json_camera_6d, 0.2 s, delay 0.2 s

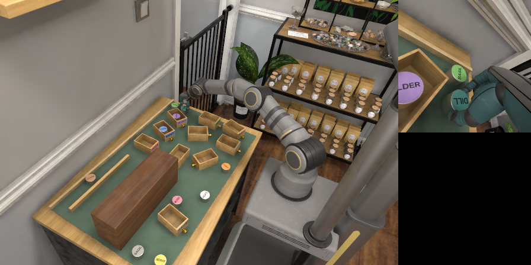R -74 -125 1467, -7 74 67, -56 -59 59, 20, tips 13 16 105, 13 61 105, 5 37 58. Base. Camera 939, 7 -73 -68
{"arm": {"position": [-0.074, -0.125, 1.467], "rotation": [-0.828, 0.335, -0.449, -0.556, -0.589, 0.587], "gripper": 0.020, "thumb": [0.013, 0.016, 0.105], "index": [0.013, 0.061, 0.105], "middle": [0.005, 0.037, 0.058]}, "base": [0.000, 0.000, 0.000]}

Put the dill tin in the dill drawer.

{"arm": {"position": [-0.072, -0.138, 1.412], "rotation": [-0.737, 0.419, -0.530, -0.672, -0.533, 0.514], "gripper": 0.005, "thumb": [0.014, 0.033, 0.101], "index": [0.015, 0.045, 0.101], "middle": [0.005, 0.037, 0.055]}, "base": [0.000, 0.000, 0.000]}
